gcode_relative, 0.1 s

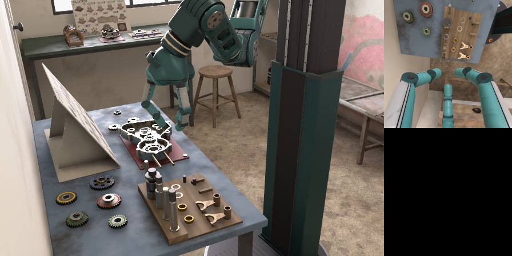R 525 232 1100, 0 0 -100, -87 50 0, 33, tips 0 -25 152, 21 12 152, -21 12 152. Base. Camera 886 922 1451, -46 -78 -43, -85 52 -3

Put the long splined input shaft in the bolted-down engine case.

G91 G1 X6.0 Y4.3 Z-7.8 A0.0 B0.0 C0.0 S33.1
